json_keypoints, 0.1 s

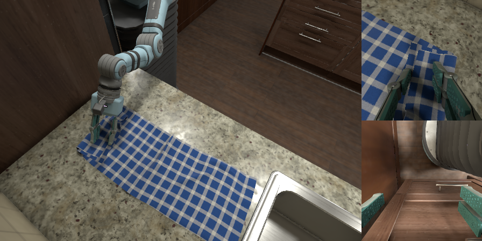R 222 -253 706, 0 0 -100, 0 100 0, 120. L 630 405 937, 59 13 -80, 41 -90 16, 39. Camera 747 768 1527, -46 -28 -85, -57 82 3
{"right": {"points": [221.8, -252.7, 825.8, 221.8, -322.6, 705.8, 221.8, -182.7, 705.8]}, "left": {"points": [559.3, 389.8, 1032.5, 642.5, 379.0, 941.8, 618.0, 431.7, 932.2]}}

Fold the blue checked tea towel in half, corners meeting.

{"right": {"points": [222.2, -252.4, 825.8, 222.2, -322.4, 705.8, 222.2, -182.4, 705.8]}, "left": {"points": [560.7, 390.3, 1029.7, 642.1, 381.9, 938.2, 620.5, 428.2, 929.4]}}
